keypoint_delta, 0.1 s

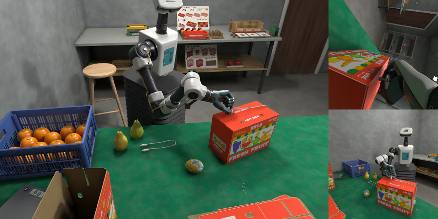R 313 571 854, 72 50 -48, 54 4 84, 0, tips 18 38 106, 19 59 109, 6 45 63, -10 43 56, -22 41 51. Base. Camera 781, 0 55 84, 100 0 0

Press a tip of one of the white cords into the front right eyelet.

R499501500501499500501499500t500498500i500501500m500500501r500500500l501500501 B500500500
